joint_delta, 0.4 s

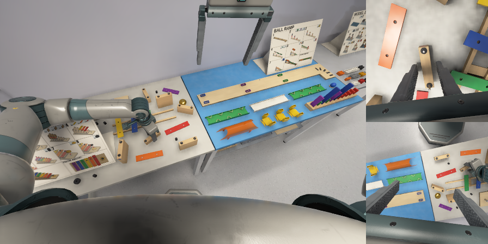R joints 112 31 -89 112 -68 95 -99, 511 -108 1268, 0 0 -100, 0 100 0, 128. L joints 59 40 -95 112 58 -77 30, 474 182 810, 0 0 -100, 72 69 0, 44. Torso joints 830. Base. Head 1 58. Camera 125 2 1540, 52 1 -85, 2 -100 0

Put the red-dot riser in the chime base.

L499500500499500501499460 B500500500
